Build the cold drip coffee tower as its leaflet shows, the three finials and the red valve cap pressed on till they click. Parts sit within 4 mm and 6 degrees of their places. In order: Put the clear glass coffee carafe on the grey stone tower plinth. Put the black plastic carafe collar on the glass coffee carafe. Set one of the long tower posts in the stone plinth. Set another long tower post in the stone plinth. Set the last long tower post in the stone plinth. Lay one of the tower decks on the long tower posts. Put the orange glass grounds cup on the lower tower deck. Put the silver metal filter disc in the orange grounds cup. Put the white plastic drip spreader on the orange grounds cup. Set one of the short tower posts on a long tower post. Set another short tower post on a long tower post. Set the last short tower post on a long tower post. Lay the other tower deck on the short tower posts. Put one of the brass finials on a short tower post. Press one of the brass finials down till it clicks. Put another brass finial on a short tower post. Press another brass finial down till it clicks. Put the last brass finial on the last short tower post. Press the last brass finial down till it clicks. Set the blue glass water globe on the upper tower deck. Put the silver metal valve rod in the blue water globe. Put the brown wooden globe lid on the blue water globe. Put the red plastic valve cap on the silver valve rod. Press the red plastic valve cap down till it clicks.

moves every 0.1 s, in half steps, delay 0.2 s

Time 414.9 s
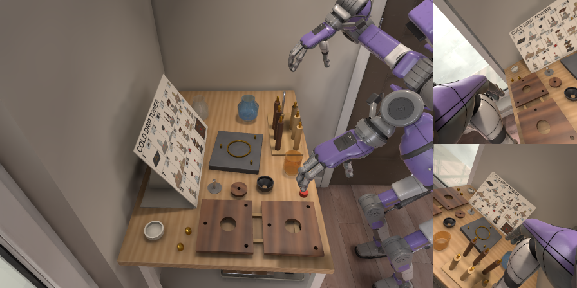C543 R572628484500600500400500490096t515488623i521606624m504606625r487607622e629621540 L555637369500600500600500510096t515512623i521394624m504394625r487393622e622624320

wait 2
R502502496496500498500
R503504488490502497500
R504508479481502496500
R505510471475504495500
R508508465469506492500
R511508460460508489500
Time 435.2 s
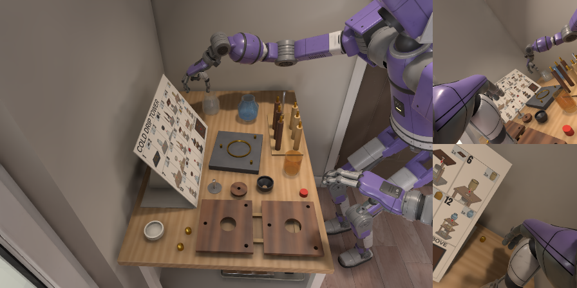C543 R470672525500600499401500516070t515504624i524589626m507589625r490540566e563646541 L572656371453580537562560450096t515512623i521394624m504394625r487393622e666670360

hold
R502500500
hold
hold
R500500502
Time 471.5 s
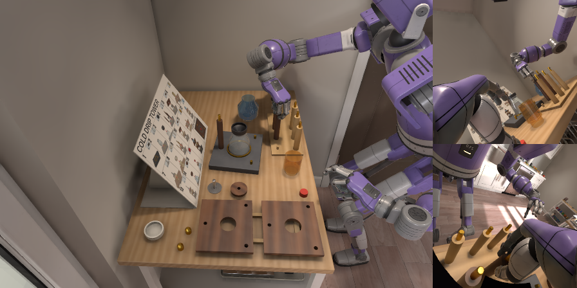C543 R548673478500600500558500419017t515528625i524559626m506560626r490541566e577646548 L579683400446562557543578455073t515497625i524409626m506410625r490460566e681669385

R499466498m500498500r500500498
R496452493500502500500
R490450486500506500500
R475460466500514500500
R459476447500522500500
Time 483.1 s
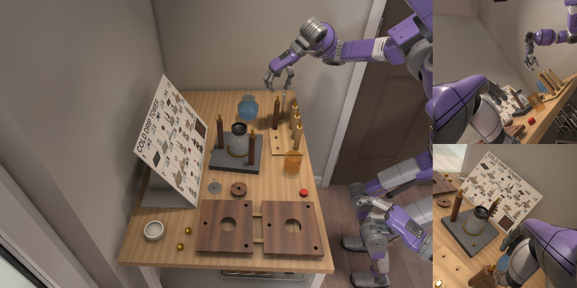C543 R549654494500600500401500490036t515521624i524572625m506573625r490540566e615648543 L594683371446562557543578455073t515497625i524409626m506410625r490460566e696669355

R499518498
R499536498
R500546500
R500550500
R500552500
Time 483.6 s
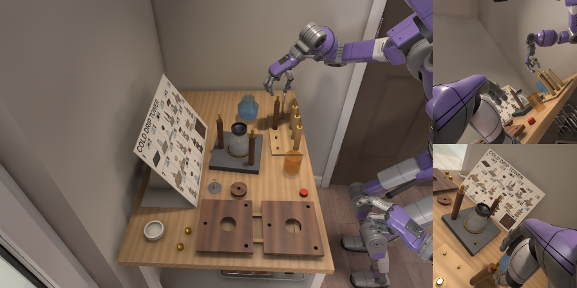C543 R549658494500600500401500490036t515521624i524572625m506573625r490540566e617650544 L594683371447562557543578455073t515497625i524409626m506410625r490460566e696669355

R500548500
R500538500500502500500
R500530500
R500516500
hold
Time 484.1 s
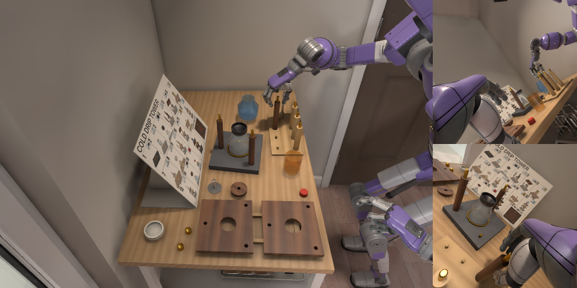C543 R549672494500600500400500490036t515521624i524572625m506573625r490540566e622655544 L594683371446562557543578455073t515497625i524409626m506410625r490460566e696669355

hold
Rt500501500i500498500m500498500
Rt500503500i500496500m500495500
Ri500496500
Rt500503500i500496500m500495500
Rt500503501i500496500m500495500
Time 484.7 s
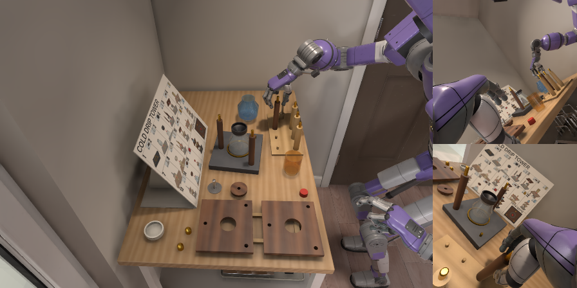C543 R549673494500600500400500491031t515523624i524570625m506570625r490540566e623656544 L594683371446562557543578455073t515497625i524409626m506410625r490460566e696669355

Ri500496500m500495500
Rt500503500i500495500m500495500
Rt500505500i500495500m500495500
Rt500505500i500495500m500495500
Rt500504500i500495500m500495500
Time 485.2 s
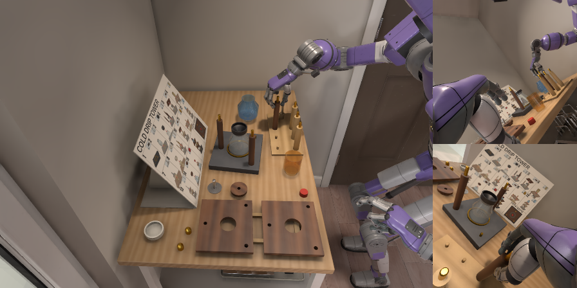C543 R549673494500600500400500491022t515527625i524564625m506563625r490540566e623656544 L594683371446562557543578455073t515497625i524409626m506410625r490460566e696669355

Rt500502500i500499500m500499500
Rt500503499m500500499r500500499
R500500500i499500499r500500498
R500486500m500499499r500500497
R499470498
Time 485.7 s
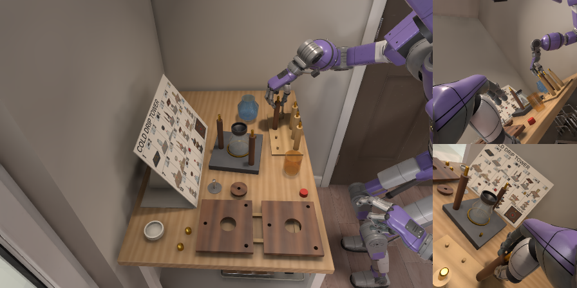C543 R549673494500600500400500491017t515529625i524561626m506560625r490541565e623656544 L594683371446562557543578455073t515497625i524409626m506410625r490460566e696669355

R496456495
R489448493
R475458480500502500500
R459472468
R442480453500502500500
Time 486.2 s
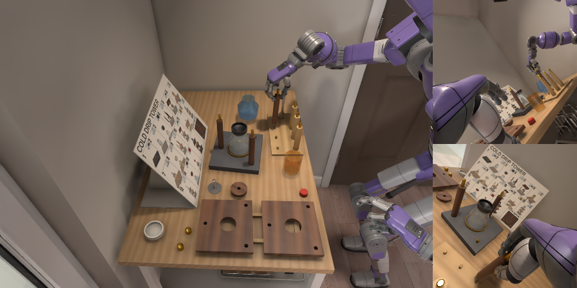C543 R548664493500600500400500491017t515529625i524561625m506561625r490540563e618653543 L594683371446562557543578455073t515497625i524409626m506410625r490460566e696669355

R433486445500502500500
R436490448500502500500
R442492455501502502500
R459502468501502502500
R475512478
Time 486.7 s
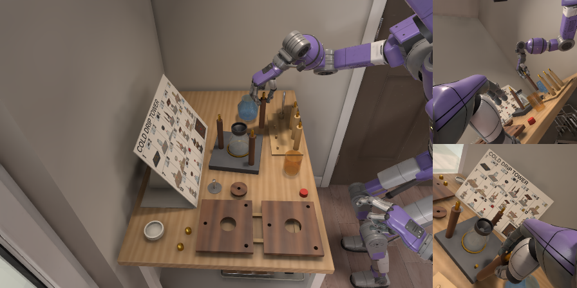C543 R532659480501600500400501493017t515529625i524561625m507560625r490540563e601650529 L594683371446562557543578455073t515497625i524409626m506410625r490460566e696669355

R488520489
R497524497
R500516500
hold
hold
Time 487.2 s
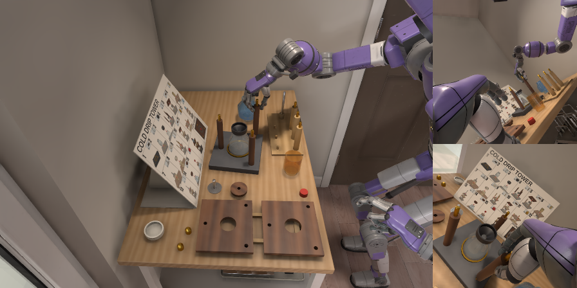C543 R527663476501600500400501493017t515529625i524561625m507560625r490540563e598651523 L594683371447562557543578455073t515497625i524409626m506410625r490460566e696669355

R500506500
R499510498
R501514498
R501514498
R500514500
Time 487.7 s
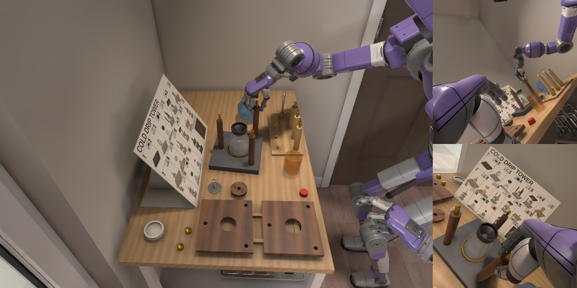C543 R527664475500600500400500493017t515529625i524561625m507560625r490540563e598652523 L594683371446562557543578455073t515497625i524409626m506410625r490460566e696669355

R499516502498500501500
R499516504
R499514504498502499500
R499508502
hold
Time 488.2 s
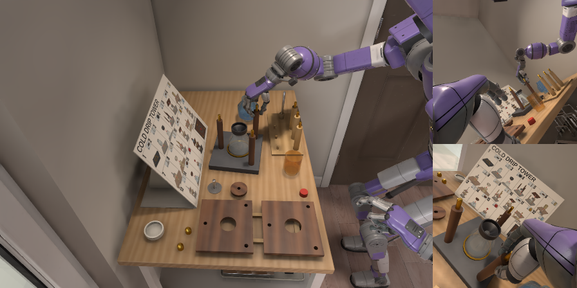C543 R527669476500600499400500493017t515529625i524561625m507560625r490540563e600654524 L594683371446562557543578455073t515497625i524409626m506410625r490460566e696669355

hold
Rt500501500i500499500m500499500
R500498500t500500501i500499500m500499500
Rt500499500i500501500m500501500
R500494500t500498500i500502500m500502500
R500482500t500498499i500503500m500503500
R500466500t500497500i500503500m500504500
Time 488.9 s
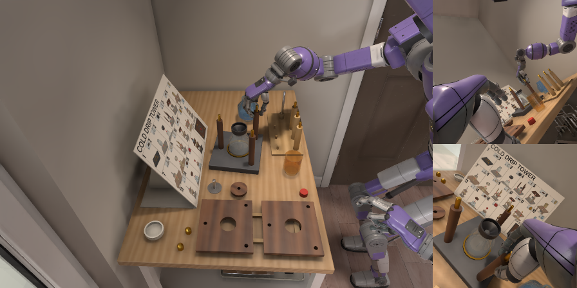C543 R527669476501600499400501494018t515528625i524562625m507561625r490540563e600654524 L594683371446562557543578455073t515497625i524409626m506410625r490460566e696669355

R500446500t500493500i500509500m500510500r500500501
R501432498t500488500i500514500m500515500r500500502e477462499
R506440492500496500500t500484500i500517500m500518500r500500503
R514458483500490500500t500482500i500518500m500518500
R524486463500480500500t500483500i500517500m500516500
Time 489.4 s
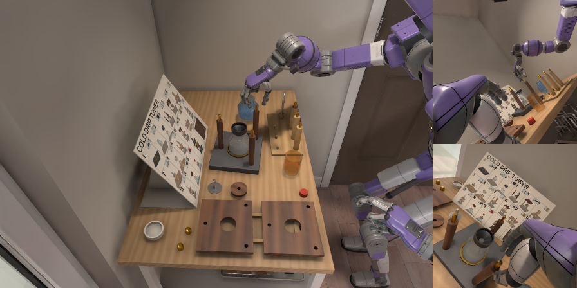C543 R527656476500600498400500494041t515518625i524575625m507575625r490540564e596649523 L594683371446562557543578455073t515497625i524409626m506410625r490460566e696669355

R534510448500472500500t500490500i500511500m500511500
R542524439500466500500
R545528436500464500500
R546530432500464500500
R542528433500464500500
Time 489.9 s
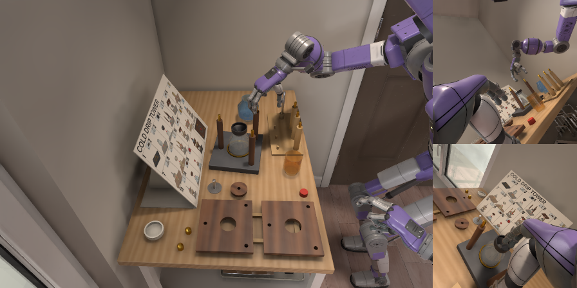C543 R535656463500600499404500470079t515500625i524594626m507594626r490540566e595649521 L594683371446562557543578455073t515497625i524409626m506410625r490460566e696669355

R539528434499464498500
R535530431499464498500
R529530429500464500500
R524528426498464501500
R517528426498464501500
